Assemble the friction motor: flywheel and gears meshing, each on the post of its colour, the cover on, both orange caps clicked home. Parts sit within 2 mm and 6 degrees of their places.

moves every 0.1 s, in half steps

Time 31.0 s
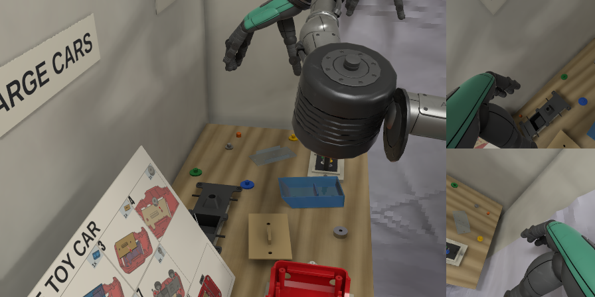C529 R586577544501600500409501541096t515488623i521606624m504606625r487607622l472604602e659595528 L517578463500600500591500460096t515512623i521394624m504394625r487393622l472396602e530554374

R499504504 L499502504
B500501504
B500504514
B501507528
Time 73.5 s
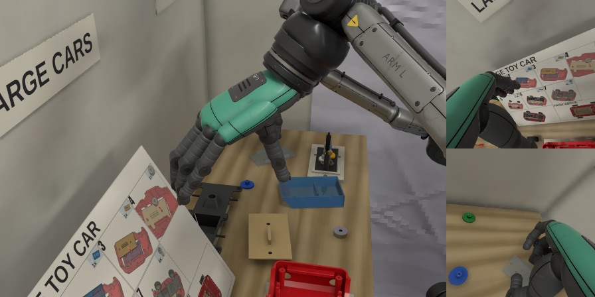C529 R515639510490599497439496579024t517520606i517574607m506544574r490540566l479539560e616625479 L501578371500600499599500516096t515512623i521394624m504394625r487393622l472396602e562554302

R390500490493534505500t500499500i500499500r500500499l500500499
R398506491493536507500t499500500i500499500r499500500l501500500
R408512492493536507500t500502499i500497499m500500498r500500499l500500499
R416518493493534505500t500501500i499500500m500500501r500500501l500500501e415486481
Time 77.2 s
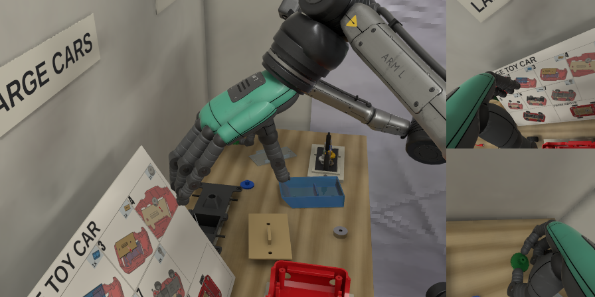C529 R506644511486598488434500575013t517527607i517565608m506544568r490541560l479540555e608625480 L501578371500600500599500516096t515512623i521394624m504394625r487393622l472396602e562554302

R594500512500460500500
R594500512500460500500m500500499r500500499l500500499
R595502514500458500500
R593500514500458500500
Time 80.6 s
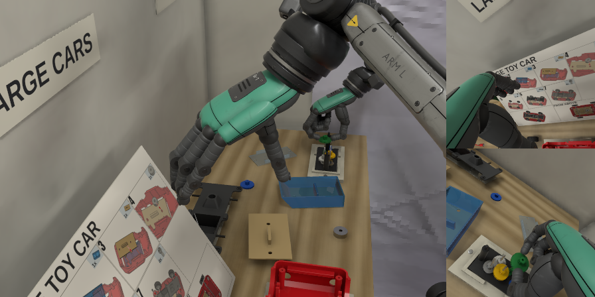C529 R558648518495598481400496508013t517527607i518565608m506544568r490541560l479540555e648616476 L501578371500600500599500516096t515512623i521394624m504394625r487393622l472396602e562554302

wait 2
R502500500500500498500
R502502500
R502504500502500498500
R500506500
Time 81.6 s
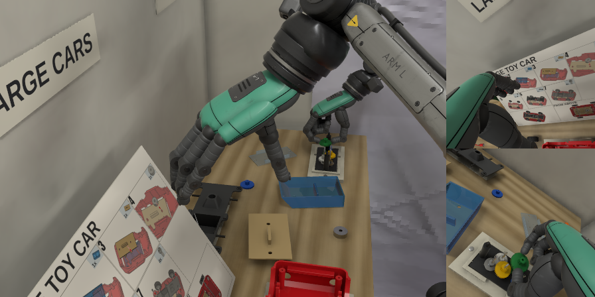C529 R558650518496598481400498508013t517527607i518565608m506544568r490541560l479540555e648616475 L501578371500600500599500516096t515512623i521394624m504394625r487393622l472396602e562554302

R500512500
R500512500498500500500
R500512500
R500512500
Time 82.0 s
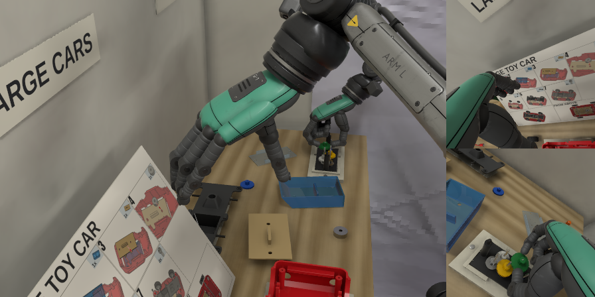C529 R558653517496598480400498508013t517527607i518565608m506544568r490541560l479540555e647616475 L501578371500600500599500516096t515512623i521394624m504394625r487393622l472396602e562554302

R500512500
R500510500
R500506500
hold
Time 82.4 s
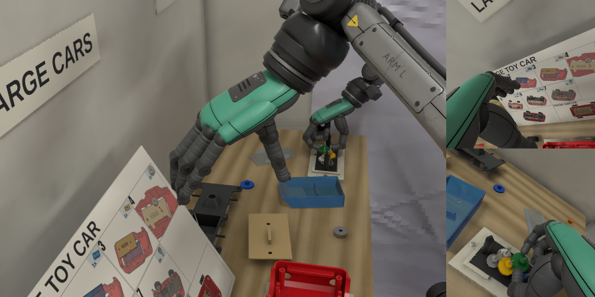C529 R558655518496598480400498508013t517527607i518565608m506544568r490541560l479540555e647617474 L501578371500600500599500516096t515512623i521394624m504394625r487393622l472396602e562554302

hold
Ri500498499
R500496500t500501500i500499500
R500488500t500499500i500501500
R500476500t500498500i500501500
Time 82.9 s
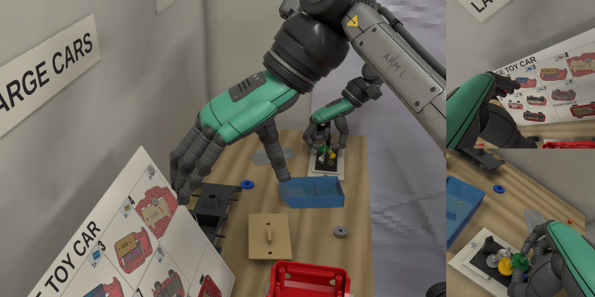C529 R558654518496598480400498508013t517527607i518566608m506544568r490541560l479540555e647617475 L501578371500600500599500516096t515512623i521394624m504394625r487393622l472396602e562554302

R496460497t500497500i500503500
R485448492502500500500t499493501i499508500m500500503r500500502l500500502
R454454476506498499500t499494500m500500505
R422470460510498499500t499496499m500500505r499500503l500500503
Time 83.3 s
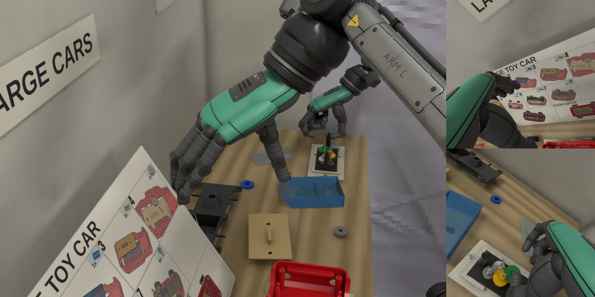C529 R554646516497598482400498507023t516520608i517572608m506543571r490541562l479540556e646615478 L501578371500600500599500516096t515512623i521394624m504394625r487393622l472396602e562554302

R403486450512498498500t500499499
R399494451512498498500m500500502r500500502
R399498451512498498500r500500502l500500501
R401498450512498498500
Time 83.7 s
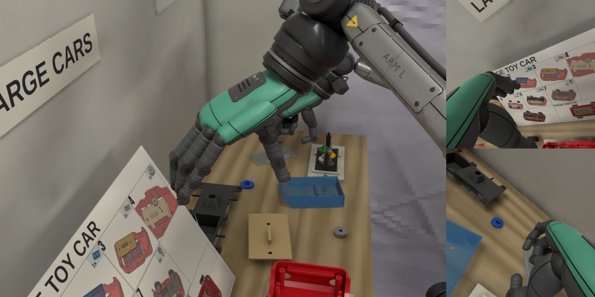C529 R534644506499600490400499506025t516519607i517574608m506543574r490541564l479540558e635617485 L501578371500600499599500516096t515512623i521394624m504394625r487393622l472396602e562554302

R400504449514498498500r500499501l500499501
R403512450514498500500r500499501
R416532457510498501500
R433548468
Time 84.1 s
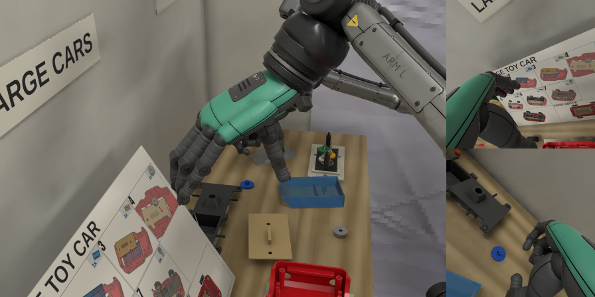C529 R515647497500600499400500504025t516519607i517574608m506543574r490540566l478539559e620617490 L501578371500600499599500516096t515512623i521394624m504394625r487393622l472396602e562554302

R461558481502500500500
R485556492
R500544498
R502528502
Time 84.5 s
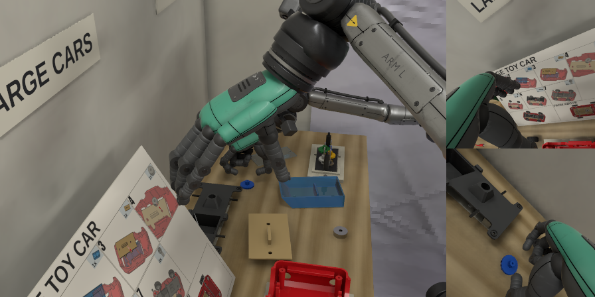C529 R510658495501600500400501504025t516519607i517574608m506543574r490540566l478539559e617619488 L501578372500600500599500516096t515512623i521394624m504394625r487393622l472396602e562554302

hold
R502504500
hold
hold
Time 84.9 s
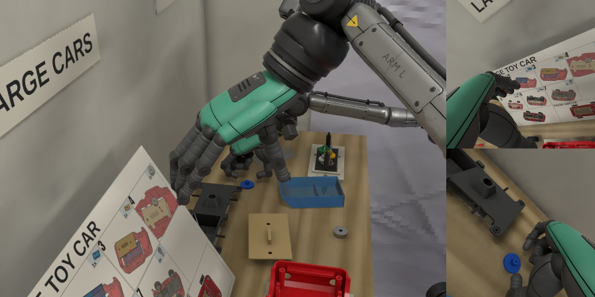C529 R510659495500600500400500504025t516519607i517574608m506543574r490540566l478539559e617619488 L501578371500600500599500516096t515512623i521394624m504394625r487393622l472396602e562554302

R499516496t500502500i500497500
R499530494t500505500i500495500
R501528496i500495500
R500514498i501495500
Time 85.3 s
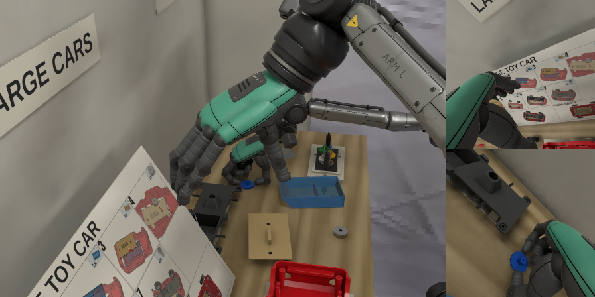C529 R510664494500600500400500504018t517523607i517569608m506543574r490540566l478539559e617620487 L501578371500600500599500516096t515512623i521394624m504394625r487393622l472396602e562554302

Rt501503500i501495500
Ri501495500
Rt500499500i500499500
Rt500500499i500498499m500500499r500500499
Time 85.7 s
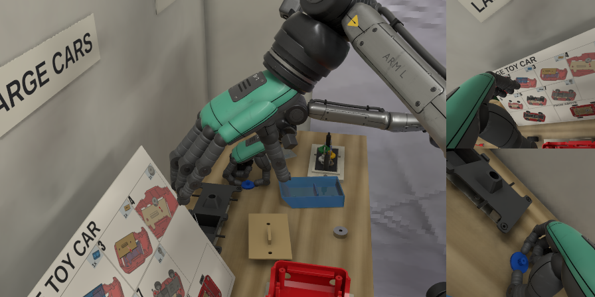C529 R510664494500600500400500504016t517524607i518566608m506543574r490540566l478539559e617620486 L501578371500600500599500516096t515512623i521394624m504394625r487393622l472396602e562554302

Rt499502499m500500497r500500497l501500497
Rt500504499i500497499
R502490500m500500497r500500497
R502478500t500502499i501496499m500500497r500500497l500501498
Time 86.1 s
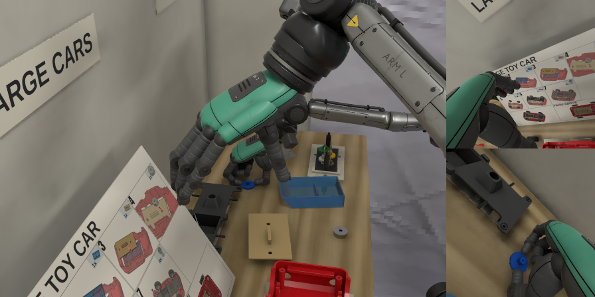C529 R510663494500600500400500504014t517526606i517566608m506544571r490540562l479539556e617620486 L501578371500600500599500516096t515512623i521394624m504394625r487393622l472396602e562554302

R500454502t500502499i501495499m500500497l500501498
R503434504m500500497r500501498
R526422515
R554426527
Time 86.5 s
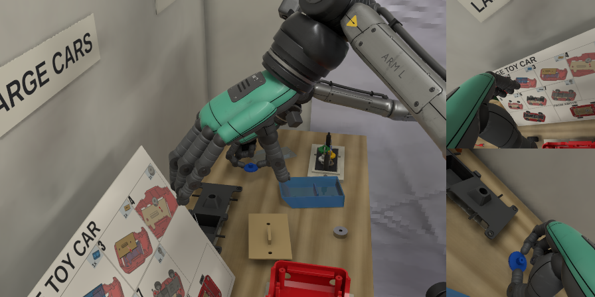C529 R513650496500600500400500504014t517526607i518566609m506544567r490541560l479540555e618618489 L501578371500600500599500516096t515512623i521394624m504394625r487393622l472396602e562554302

R580446540500502500500m500501499r500501498l500501499
R593468548500504500500
R602488553
R602496555500504500500
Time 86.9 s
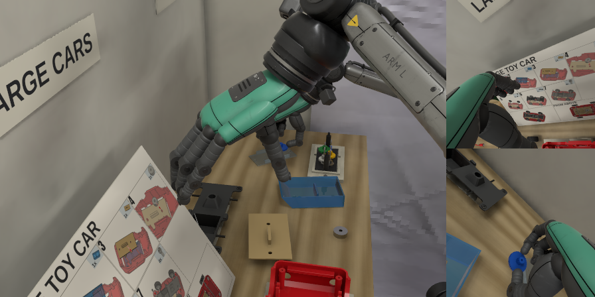C529 R532644505500600501400499506014t517526607i518566609m506545566r490542559l478541554e633616487 L501578371500600500599500516096t515512623i521394624m504394625r487393622l472396602e562554302

R602500557
R602500555500504498500
R598500552500504498500
R591502549500504498500
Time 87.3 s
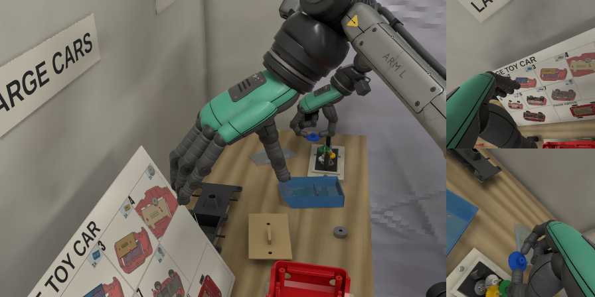C529 R552644516499600500400499509014t517526607i518566609m506545566r490542559l478541554e648613480 L501578371500600500599500516096t515512623i521394624m504394625r487393622l472396602e562554302

R576506540
R558512531500502498500
R533516518
R513518508
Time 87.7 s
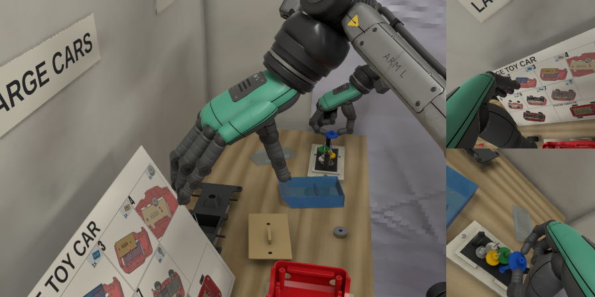C529 R562646521500600500401500510014t517526607i518566609m506545566r490542559l478541554e654611475 L501578371500600500599500516096t515512623i521394624m504394625r487393622l472396602e562554302

hold
R500504500
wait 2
R500500500500500502500
R500502502499500504500
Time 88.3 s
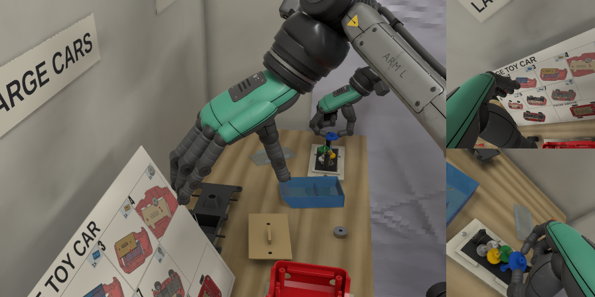C529 R562647521500600500401500510014t517526607i518566609m506545566r490542559l478541554e654611474 L501578371500600500599500516096t515512623i521394624m504394625r487393622l472396602e562554302

R500504502499500504500
R500508500
R500510500
R500510500
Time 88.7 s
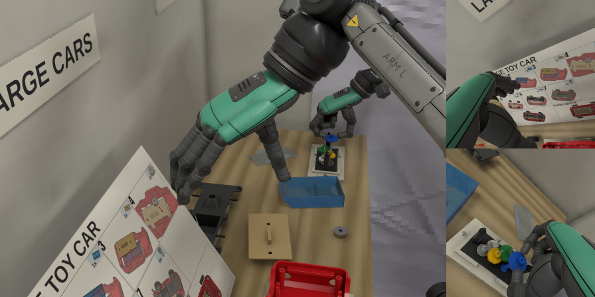C529 R562649522498600500401498510014t517526607i518566609m506545566r490542559l478541554e654612473 L501578371500600500599500516096t515512623i521394624m504394625r487393622l472396602e562554302

R500510500
R500510500
R500510500
R500510500
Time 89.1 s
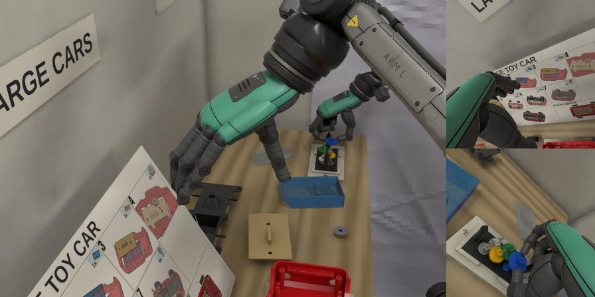C529 R562651522498600500401498510014t517526607i518566609m506545566r490542559l478541554e654612473 L501578371500600500599500516096t515512623i521394624m504394625r487393622l472396602e562554302

R500512500
R500512500
R500508500
hold
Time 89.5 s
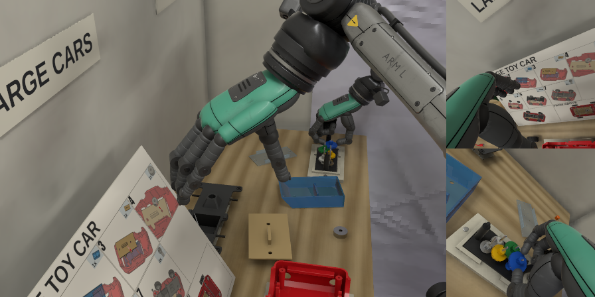C529 R562653522498600500401498510014t517526607i518566608m506545566r490542559l478541554e654613472 L501578371500600500599500516096t515512623i521394624m504394625r487393622l472396602e562554302

hold
Rt499501501i501496500
Rt500496508i498505509m500499501r500500501
Rt500484516i497522517m500499504r500500502l501499501
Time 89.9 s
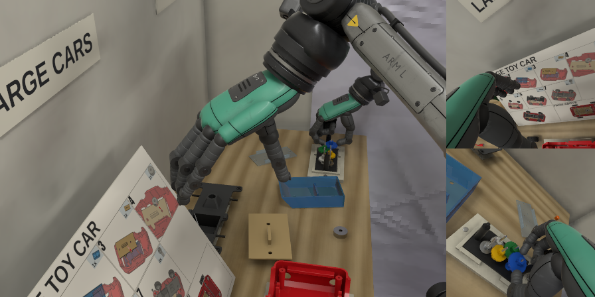C529 R562653522498600500401498510017t517523612i517567614m506544567r490542559l478541554e654613472 L501578371500600500599500516096t515512623i521394624m504394625r487393622l472396602e562554302

Rt494471515i497534514m500500506r500498503l501498503
R502508500t499471509i498535508m500500506r500497504l500499502
Rt501478501m500500504r500498504l500500502
Rt502489499i501507499r500500502l500500502
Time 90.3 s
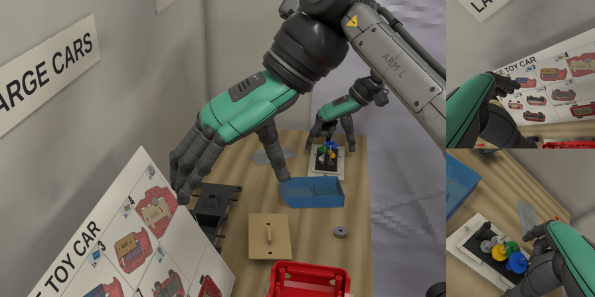C529 R562654522498600500401498510067t516491624i515601625m506544574r490539564l478540556e654613472 L501578372500600499599500516096t515512623i521394624m504394625r487393622l472396602e562554302

Rt500495499i501505499r500500502
Rr500501501l500500502
Rr500501501l500500502
R500494500t499510501i499495501r500501501
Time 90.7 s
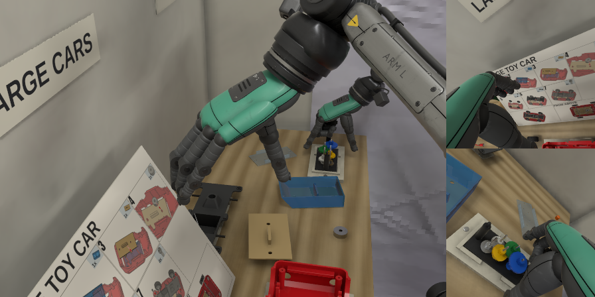C529 R562653522498600500401498510071t516488623i515604624m506544574r490540565l478540559e654613472 L501578371500600500599500516096t515512623i521394624m504394625r487393622l472396602e562554302

R500486500t499514501i499490501
R498470500t500514501i500488501
R496450501i500491500
R484444502502504500500i500498499
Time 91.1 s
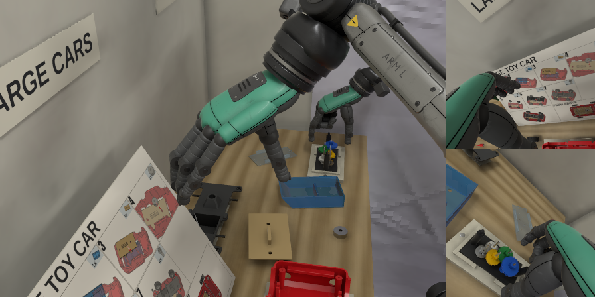C529 R562646522498600500401498510048t515504625i515591626m506544574r490540566l478539559e654612474 L501578371500600500599500516096t515512623i521394624m504394625r487393622l472396602e562554302

R468452502500512500500
R460468505500524500500t499500500i501493500m500500499r500500499l501500499
R464482505500532500500t500501500i500498500m500500501r500500501l501500500
R468490502500536500500t500505500i500496500m500500499r499500500
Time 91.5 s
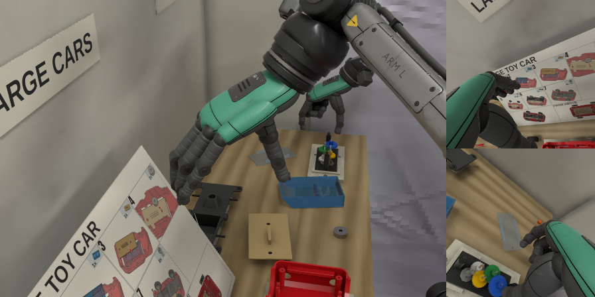C529 R554640523498600501404498528046t515504625i515587625m506543574r490540566l479539559e650612478 L501578372500600500599500516096t515512623i521394624m504394625r487393622l472396602e562554302

R470494502498536500500t500501500i499502500m500500501r500500501
R468496502498538500500
R464498505500538500500i500502500
R462496505500538500500
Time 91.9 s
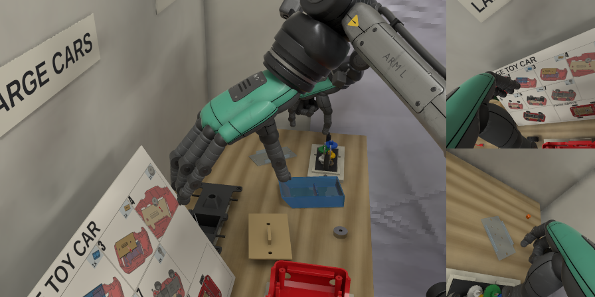C529 R548640524498600500415498552046t515505625i515589625m506544575r490540566l479539559e644616479 L501578371500600500599500516096t515512623i521394624m504394625r487393622l472396602e562554302

R460498505500538498500
R460500503500538498500
R460500503500536500500
R464500505500536500500
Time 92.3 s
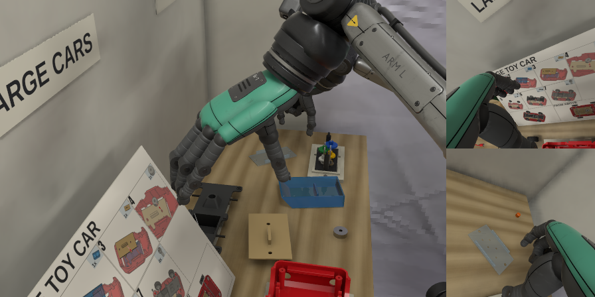C529 R540640524499600500431499572047t515505625i515589625m506544575r490540566l479539559e634619481 L501578371500600500599500516096t515512623i521394624m504394625r487393622l472396602e562554302

R466504504500538500500
R470504504500538500500
R472506502500538498500
R468512502500532498500
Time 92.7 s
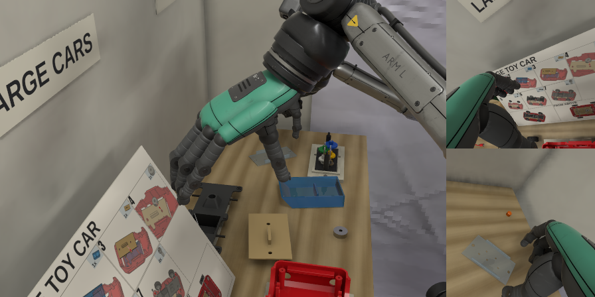C529 R533641525500600500453500588047t515505625i515589625m506544575r490540566l479539559e624622482 L501578371500600500599500516096t515512623i521394624m504394625r487393622l472396602e562554302

R460526505500522500500
R466542504500512500500
R480550503
R494546501
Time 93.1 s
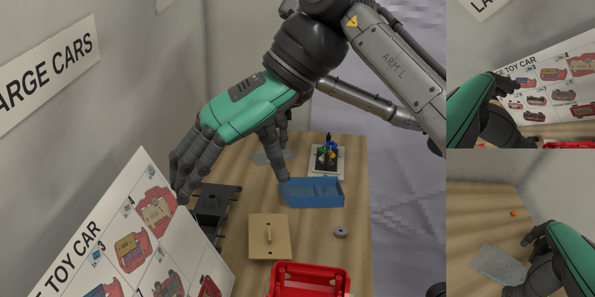C529 R528649526500600500460500592047t515505625i515589625m506544575r490540566l479539559e617623482 L501578372500600500599500516096t515512623i521394624m504394625r487393622l472396602e562554302

R500532500
R502518500
hold
hold
